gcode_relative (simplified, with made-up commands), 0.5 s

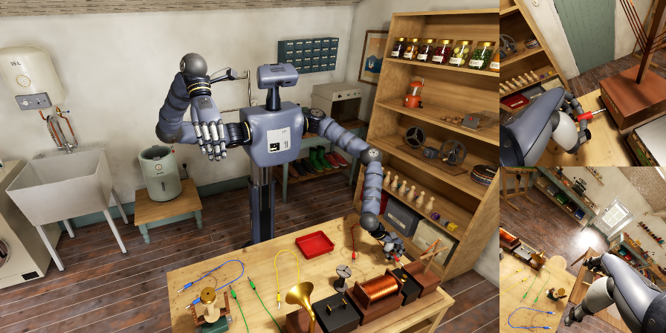R 499 -386 1497, 0 0 -100, 100 0 0, 96, tips 15 -12 123, 21 106 124, 4 106 125, -13 107 122, -28 104 102. L 648 297 889, 35 0 -94, -1 -100 0, 2, tips 18 -34 106, 18 -57 108, 6 -45 62, -10 -43 56, -22 -41 51. Base. Camera 1133 -510 1798, -82 28 -50, 35 94 -4

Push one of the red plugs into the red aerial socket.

T2 G91 G1 X9.8 Y0.5 Z-0.5 A-0.3 B0.5 C2.8 S0.0
